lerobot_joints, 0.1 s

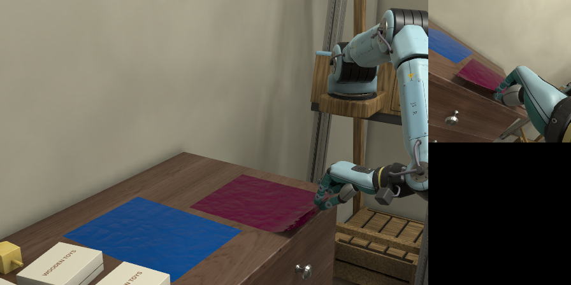R joints -37 64 -6 70 -47 99 144, 817 116 861, -1 -58 -82, -8 -81 58, 0, tips 15 40 125, 16 53 126, 6 44 70, -10 41 63, -21 39 57. Torso joints 586. Camera 1825 557 1389, -76 -55 -34, -58 82 -2
{"j1.pos": -37.1, "j2.pos": 64.2, "j3.pos": -6.1, "j4.pos": 69.5, "j5.pos": -47.2, "j6.pos": 99.2, "j7.pos": 144.0, "grip.pos": 0, "thumb_x.pos": 15.0, "thumb_y.pos": 40.3, "thumb_z.pos": 124.9, "index_x.pos": 16.4, "index_y.pos": 53.1, "index_z.pos": 125.9, "middle_x.pos": 6.3, "middle_y.pos": 43.6, "middle_z.pos": 70.2, "ring_x.pos": -9.8, "ring_y.pos": 40.7, "ring_z.pos": 62.8, "little_x.pos": -20.9, "little_y.pos": 39.1, "little_z.pos": 57.0, "t1.pos": 585.6}

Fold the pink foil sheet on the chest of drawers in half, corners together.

{"j1.pos": -35.7, "j2.pos": 60.7, "j3.pos": -4.8, "j4.pos": 72.6, "j5.pos": -47.1, "j6.pos": 96.6, "j7.pos": 144.0, "grip.pos": 0, "thumb_x.pos": 15.0, "thumb_y.pos": 44.8, "thumb_z.pos": 123.3, "index_x.pos": 17.3, "index_y.pos": 46.7, "index_z.pos": 124.2, "middle_x.pos": 6.3, "middle_y.pos": 43.5, "middle_z.pos": 70.0, "ring_x.pos": -9.9, "ring_y.pos": 40.5, "ring_z.pos": 62.7, "little_x.pos": -21.0, "little_y.pos": 39.1, "little_z.pos": 57.5, "t1.pos": 585.3}
